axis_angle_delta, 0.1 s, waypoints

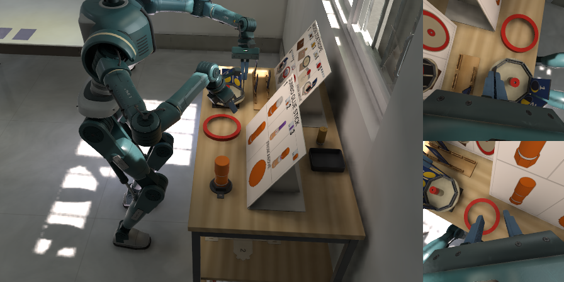R 455 -181 160, 38 28 -88, 61 -79 1, 43. L 513 68 126, 0 -49 -87, -100 1 0, 2. Base. Camera 428 -1404 1087, -2 74 -67, 100 4 2

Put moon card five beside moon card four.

right position: 0.1 0.0 0.0; rotation: -0.24 0.82 -0.51 0.3
left position: -0.3 0.0 -0.3; rotation: -0.16 0.71 0.69 0.6; gripper: 0.0
base: 0.1 0.0 0.0
